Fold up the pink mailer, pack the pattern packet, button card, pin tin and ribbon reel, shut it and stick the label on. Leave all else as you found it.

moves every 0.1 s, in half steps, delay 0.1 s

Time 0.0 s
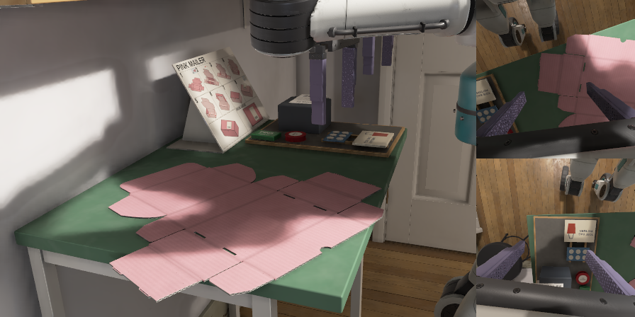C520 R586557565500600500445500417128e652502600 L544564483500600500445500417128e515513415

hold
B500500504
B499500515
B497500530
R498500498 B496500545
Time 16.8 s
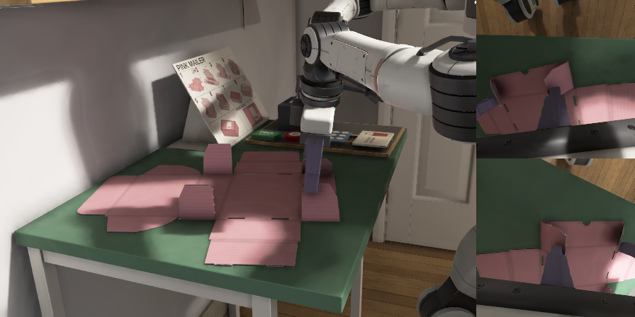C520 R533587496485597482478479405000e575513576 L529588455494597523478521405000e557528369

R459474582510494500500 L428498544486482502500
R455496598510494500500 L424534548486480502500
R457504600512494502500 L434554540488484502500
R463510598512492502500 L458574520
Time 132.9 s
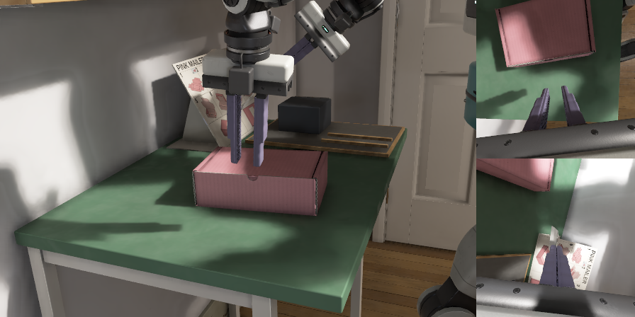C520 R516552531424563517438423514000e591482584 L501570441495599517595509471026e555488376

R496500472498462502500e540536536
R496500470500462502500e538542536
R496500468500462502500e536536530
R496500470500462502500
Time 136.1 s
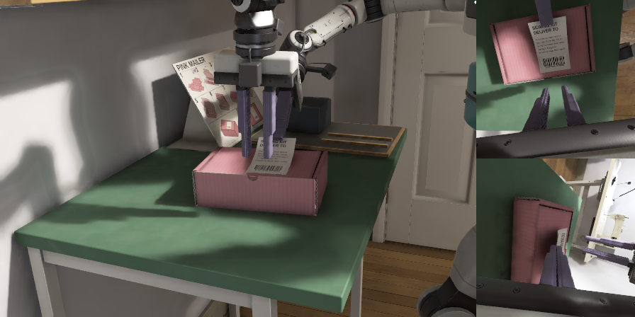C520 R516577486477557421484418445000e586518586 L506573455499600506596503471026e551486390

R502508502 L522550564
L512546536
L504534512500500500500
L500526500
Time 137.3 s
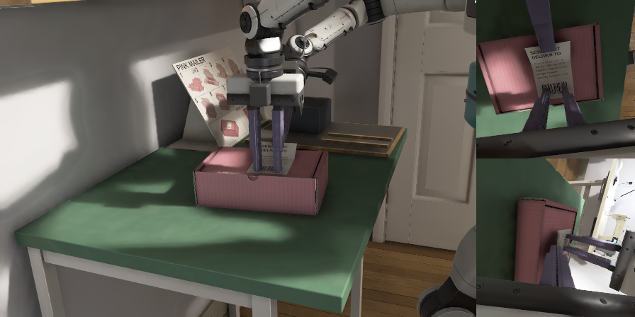C520 R516579487477557422484418445000e587519587 L510584466500600502596500471026e548491405

hold
hold
hold
hold
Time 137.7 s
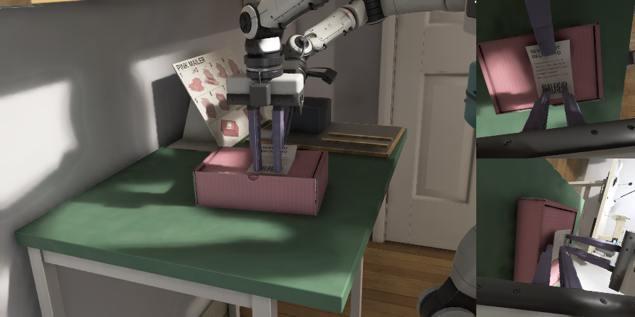C520 R517579486477557421484418445014e587519587 L510584466501600502596500471026e548492405

R504500514
R510496540
R506488534500502500486
R496478488
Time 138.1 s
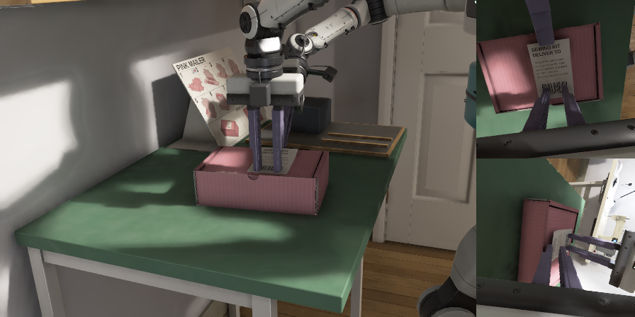C520 R518578492477557422484418445014e589519589 L510584466501600502596500471026e548492405

R484482446
R480498430
R478514432
R480528438
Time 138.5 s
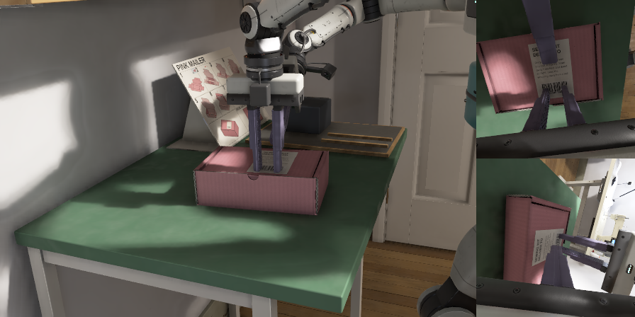C520 R515576480477558421484418445000e584518585 L510584466501600502596500471026e548492405

R486534458e470512468
R494530484e486508484
R502518510
R508510530
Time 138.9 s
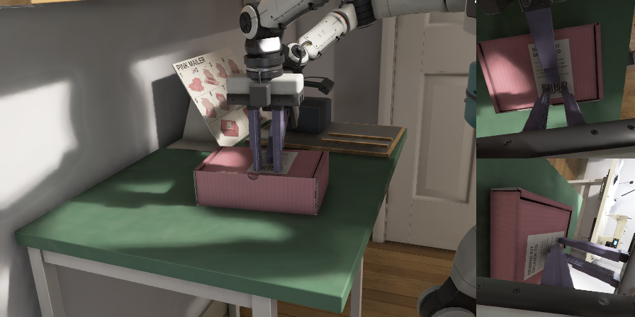C520 R513582473477557421484418445000e577520578 L510584466501600502596500471026e548492405

R514510546
R516512554
R516514556
R514514556
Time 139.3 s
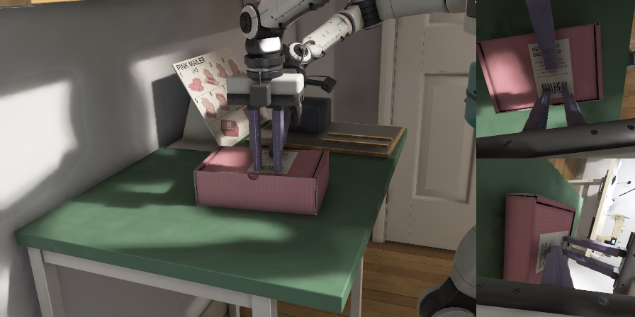C520 R515581481476556421485417446000e582522583 L511584466501600503596500471026e548492405

R512514546 L502508502
R508516528 L504508514
L508508526
R502514510 L510508536
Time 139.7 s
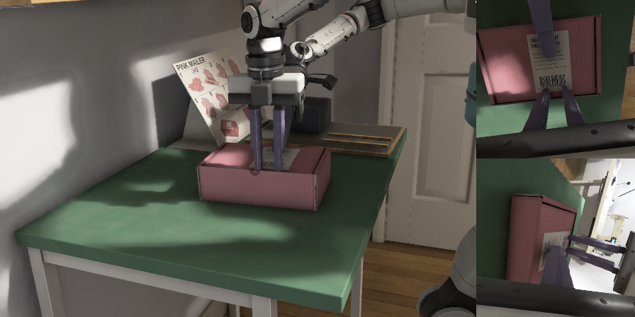C520 R517582487476556421485417446000e588522587 L511584468500600502596500472026e548492406

L512508536
hold
hold
hold
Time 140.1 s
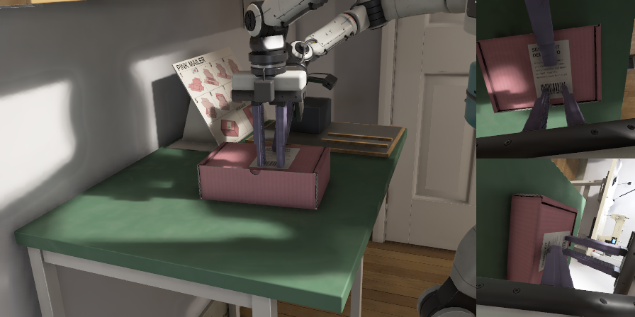C520 R517582487476556421485417446000e588522587 L512584472500600501596500471026e548492410

R504480512514504494520 L500474498502500502512
R508448524526508488540 L498440486502500504523
R512432544530512488500 L490430458502500506500
R520446566532512488540e522412512 L486448434502500506533
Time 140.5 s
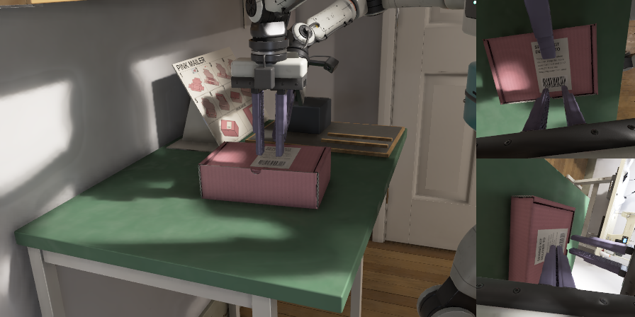C520 R518574491476566429478425437012e587513588 L512576470498600502596503471028e549488408

R522458578530510488537e530430514 L482462422502500504500e516470428
R523460582530510488538 L483468418502500504510e518474430
R525462584530510488500 L483468418502500504500
R524464578528510488500 L483470416500500504511
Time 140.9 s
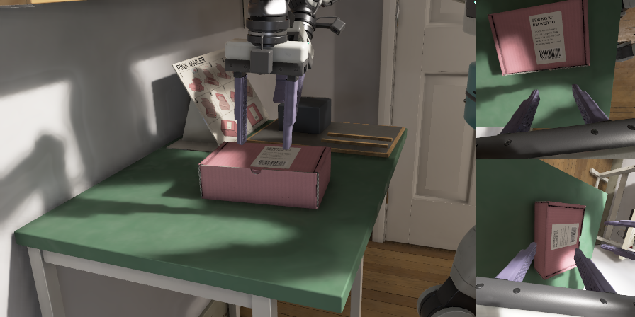C520 R523565508477582448466443425079e594498591 L508568453494600504596507471069e552481392

R516478548518506492500 L481470416500500504500
L482474424500500504500
L490484454
R500500500 L496494484
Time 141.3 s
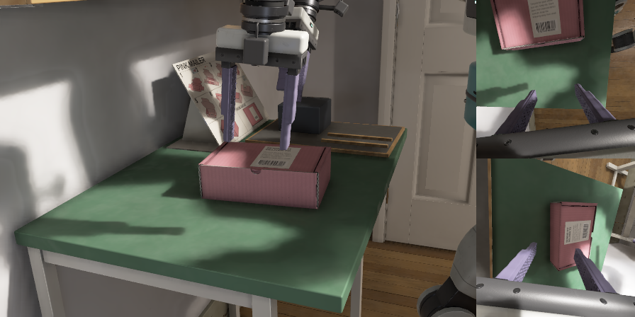C520 R525561516479588458461453421079e598493592 L505562436491599505595510471080e557480377

R500500502
hold
hold
hold
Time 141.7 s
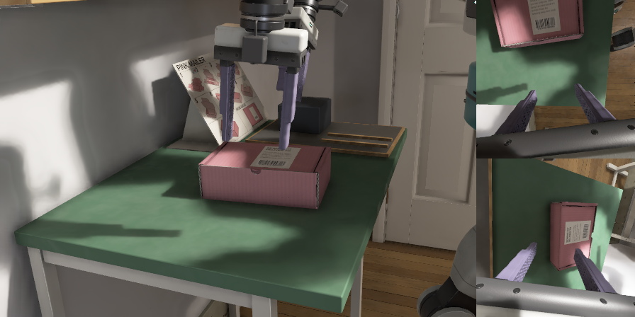C520 R525561517479588458461453421079e598493592 L504561436491599504595510471080e558479376

hold
hold
hold
hold
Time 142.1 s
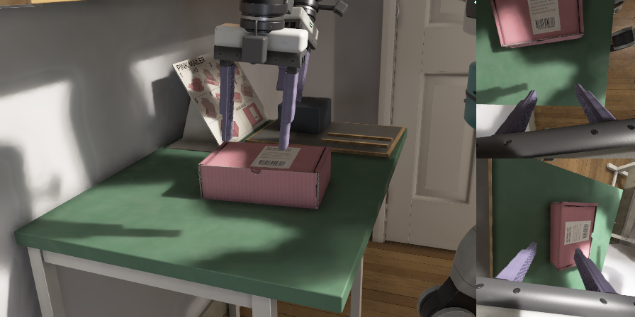C520 R525561517479588458461453421079e597493592 L504561436491599504595510471080e558479376

hold
hold
hold
hold
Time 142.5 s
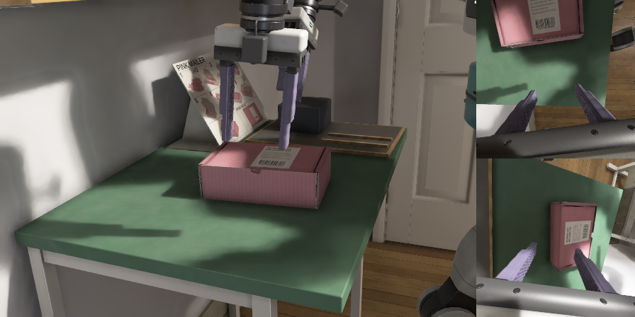C520 R525561517479588458461453421079e597493592 L504561436491599504595510471080e558479376

done
